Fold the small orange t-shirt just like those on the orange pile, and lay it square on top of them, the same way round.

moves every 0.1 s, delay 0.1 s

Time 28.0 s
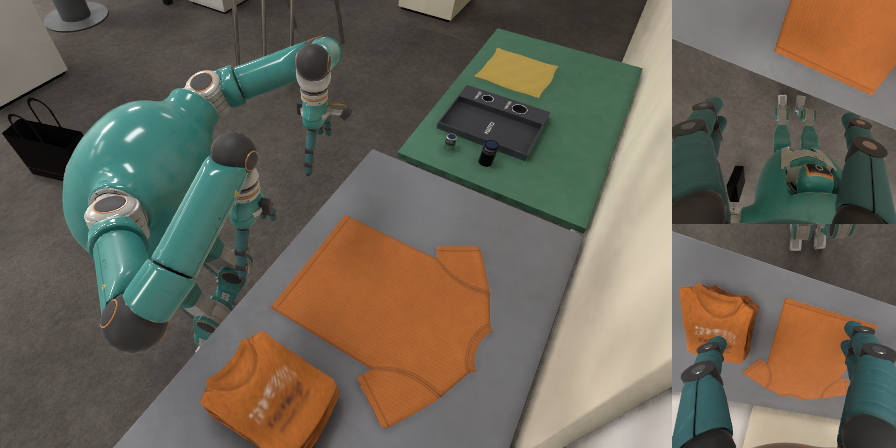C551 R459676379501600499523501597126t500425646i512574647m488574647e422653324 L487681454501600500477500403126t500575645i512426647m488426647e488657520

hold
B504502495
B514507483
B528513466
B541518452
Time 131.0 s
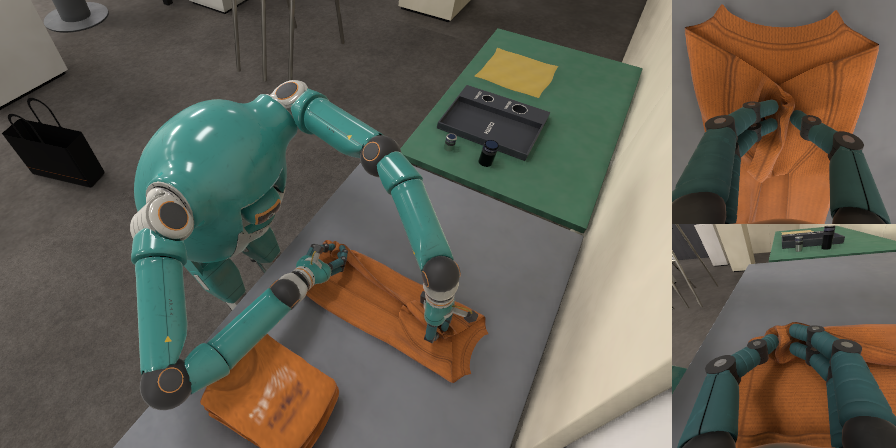C551 R499741418550537578584500446016t500483646i512516647m488516647e420704318 L560741362515599495447504415018t500518645i512483646m488483647e524668433

R500499499500499500500i500503500m500503500 L498500497499500500500t500503500i500496500m500496500
R499499498499499500500t500497500i500503500m500504500 L497500496498501501500t500505500i500494500m500495500
Rt500496500i500504500m500504500 L497500495i500496500
R498499498498500501500m500504500 L497500495497500500500
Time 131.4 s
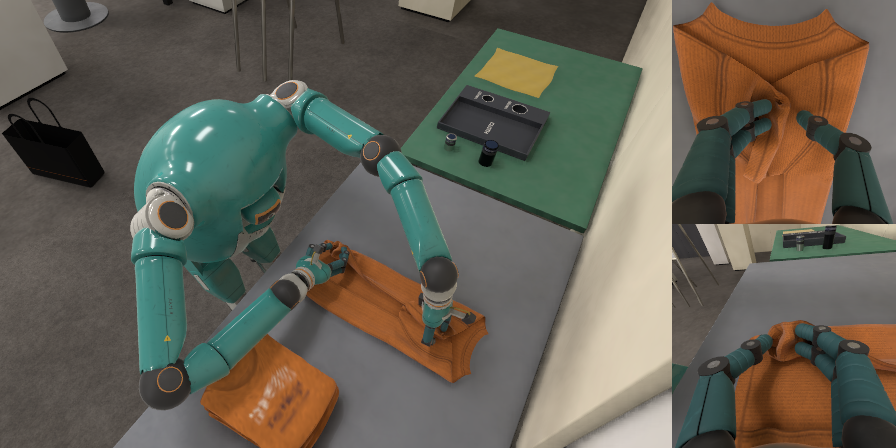C551 R498740418549538578585500447026t500478645i512521647m488520647e421703318 L559741361515599493446502416029t500523645i512478647m488477647e524668433

R498499496498500502500 L495501494497500499500
R497498495498500502500 L495500493497500499500
R496498494498500501500 L494501491497500500500
R495497493497500501500 L494500491497500500500
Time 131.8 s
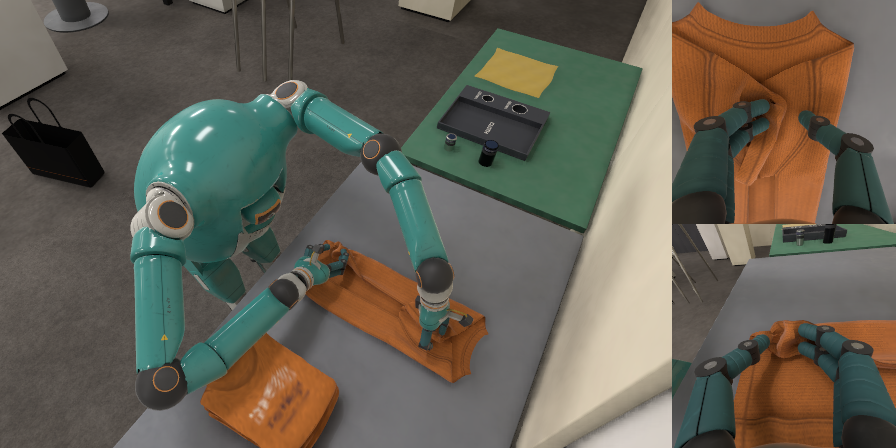C551 R497740416548541577585500447032t500475645i512524647m488524647e420701317 L557742358515598489446499416032t500525646i512476646m488476647e524667433

R495497493497500502500 L494500491496500500500
R496496493497500502500 L494500490496501500500
R496496493497500502500 L494501491497501500500e495498496
R495496493496500503500 L494501491497500499500m500501500
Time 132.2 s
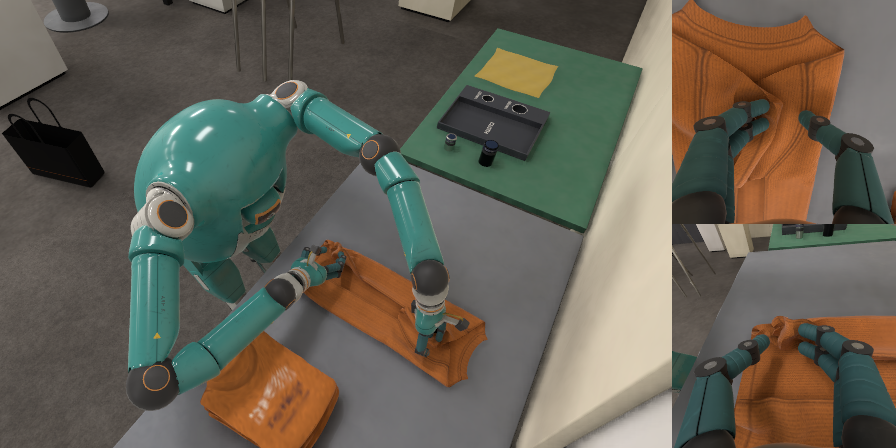C551 R495738413548546575585500447032t500475645i512524647m488524647e417697316 L554742354515597484446494416032t500525646i512476646m488476647e524667433

R495495493495500503500 L494500491497500499500
R496495494493500504500 L494501492497500500500
R497494495492500505500 L495501492496500500500
R497492494491499506500 L495500492496500500500
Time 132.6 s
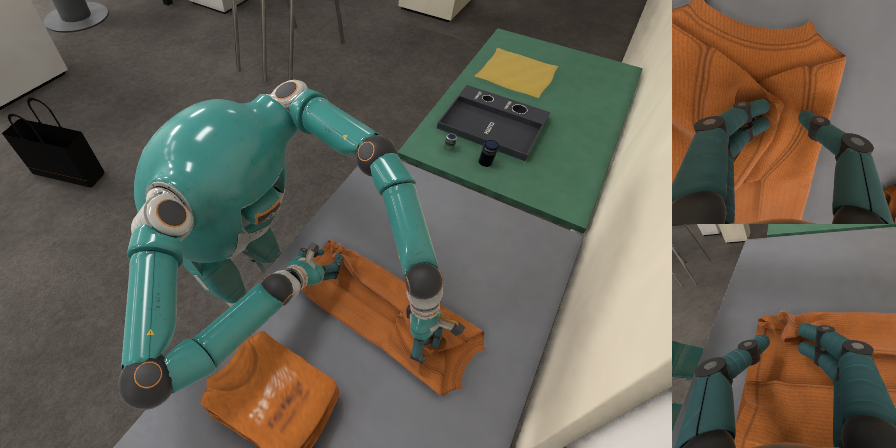C551 R493737410545555571584500446032t500475645i512524647m488524647e416692315 L552742350516596479446491417032t500525646i512476646m488476647e522667431

R497491494491499506500 L495500492497500500500
R497491494491500506500 L494501491497500499500
R497491494492500505500 L494501492497500499500
R497489494492500505500 L495501492496501500500m500501500
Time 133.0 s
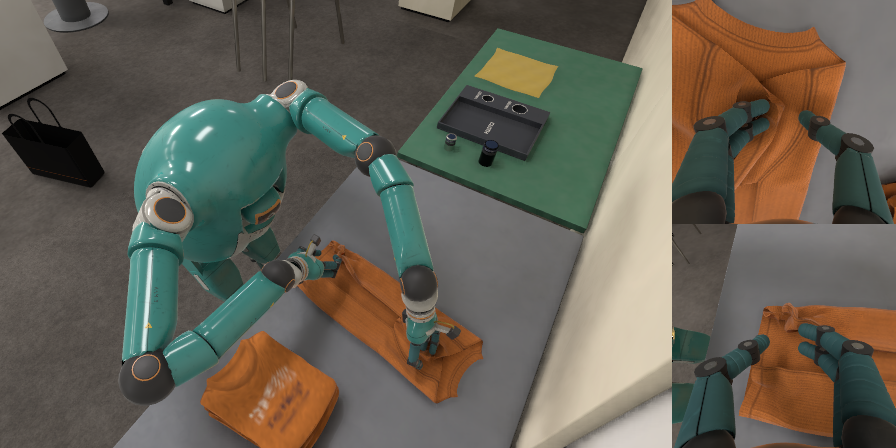C551 R492733407540567563585500447032t500475645i512524647m488524647e419685315 L549742346517595475445488417032t500525646i512476646m488476647e521666431

R497489495492500505500 L495501492
R498493497495500504500 L497501495498500500500
hold
hold
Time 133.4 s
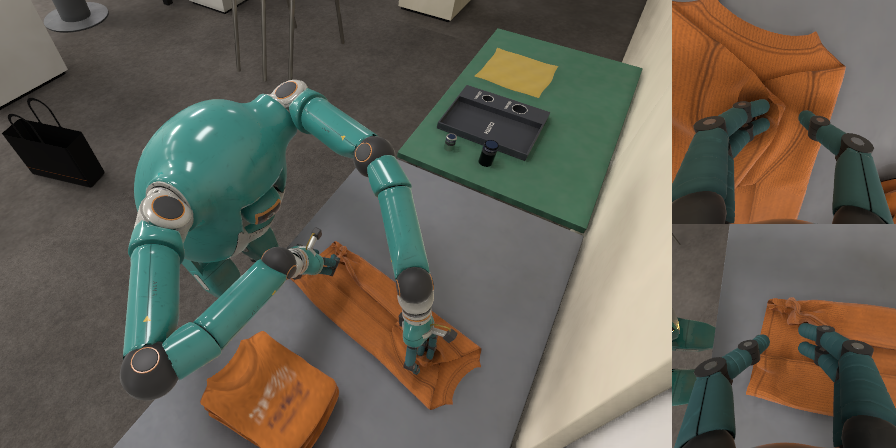C551 R491730405536574557584500446032t500475645i512524647m488524647e422680315 L548741344517594471445485418032t500525646i512476646m488476646e520666430

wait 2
L501499500501500500500
L501496500502500500500
L501493500503499500500
L501492501504499500500
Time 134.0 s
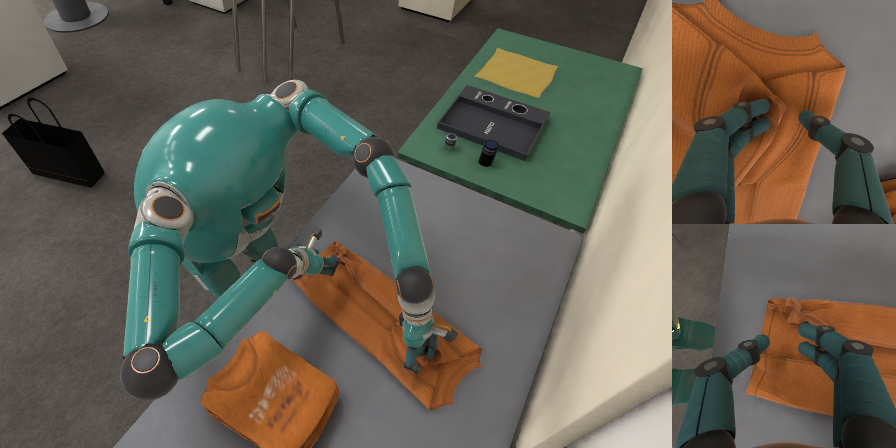C551 R491730405536574557584500446032t500475645i512524647m488524647e422680315 L548741344517595472445486418032t500525646i512476646m488477646e520667430

L501492501504499500500m500499500
L500494501504500500500
L500496501
hold
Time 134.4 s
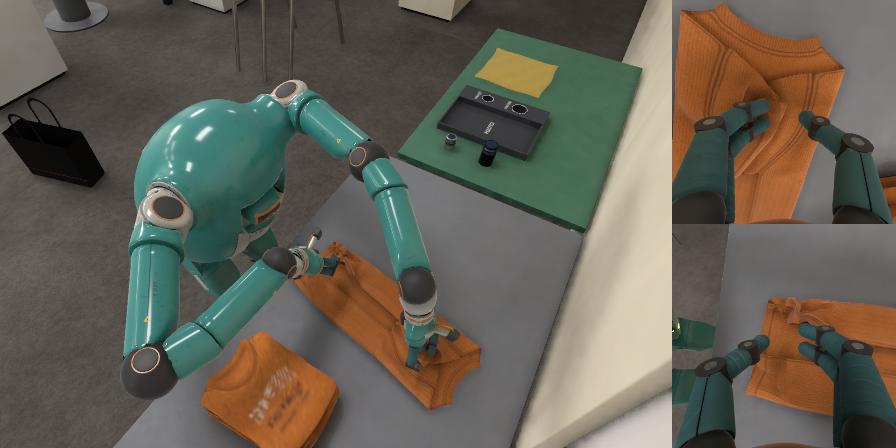C551 R491730405536574557584500446032t500475645i512524647m488524647e422680315 L548738344517596478446491417032t500525646i512476646m488476647e517668427

hold
hold
R501500500 L499498504500497501500t500495500i500505500m500505500
R501501501 L499495508500494503500
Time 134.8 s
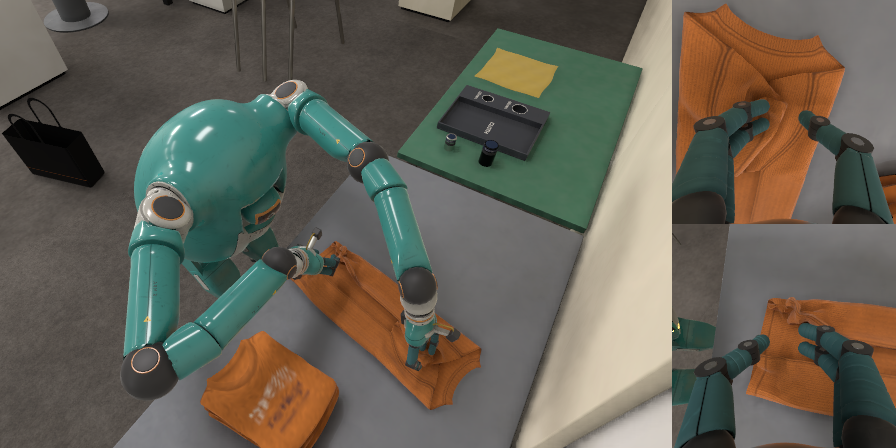C551 R491730405536574557584500446032t500475645i512524647m488524647e422680315 L548737345517596479446491416032t500525646i512476646m488476647e517668427

R502500503 L498493511500493503500t500499500i500500501m500501500
R502500503 L497493512501492504500t500494498i500504499m500505499
R503500503 L497493514501491504500t500499500i500501500m500501500
R503501503 L496492515501490505500t500494499i500504499m500504499
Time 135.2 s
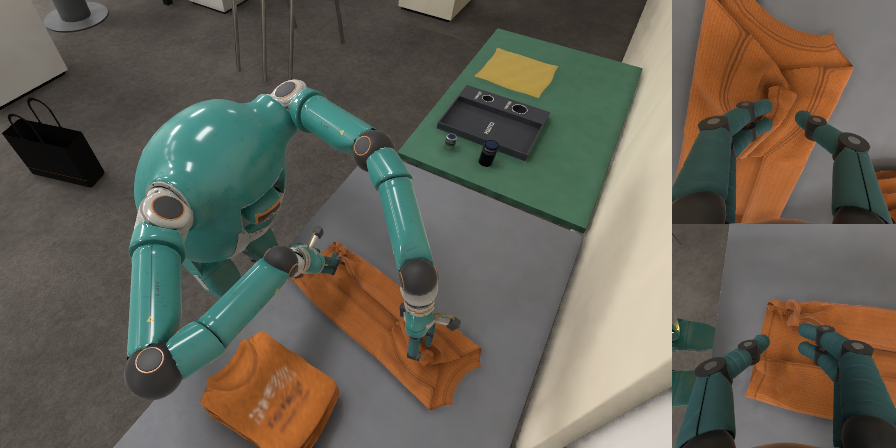C551 R492730406536574557584500446032t500475645i512524647m488524647e423680315 L547735349515597481455489412025t500521645i512479647m488479646e520662430

R503501503 L496493517501490505500t500492497i500507498m500506498
R503501504 L495493518501489505500t500501500i500500501m500500501
R504501504499500499500 L495495519501488505500t500504501i500498501m500498501
R504501504 L494496520501487506500
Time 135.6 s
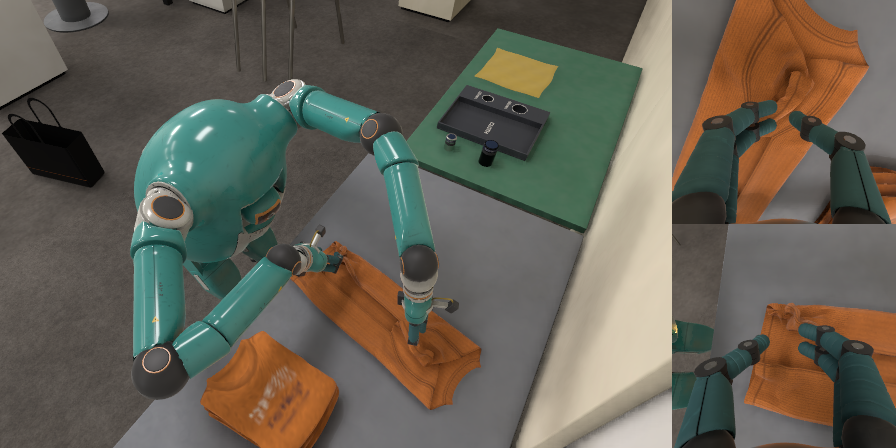C551 R493730407536574557584500446032t500475645i512524647m488524647e426681316 L545732357510598484472487405015t500516644i512484646m488484646e523655436

R504501505e509500503 L494499522501485505500
R505501506e510499503 L493500524502483504500
R506502506 L491501527503482504500
R506502506 L491501528503482504500
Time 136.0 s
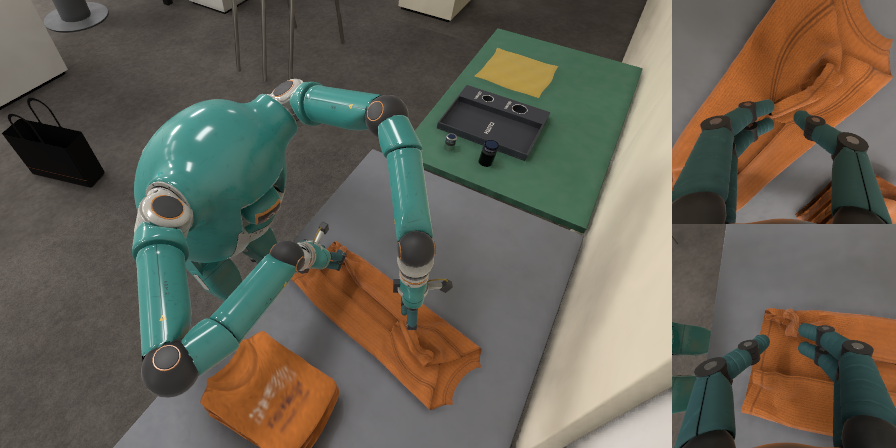C551 R495731410536574556584499446032t500475645i512524647m488524647e429681317 L542731367507599487496488401021t500520645i512481647m488481647e526648442

R506503507 L491502529503481504500
R506503507 L491503529503480504500
R506504507 L490503529503481505500
R506503506 L490504527502481504500e506491516
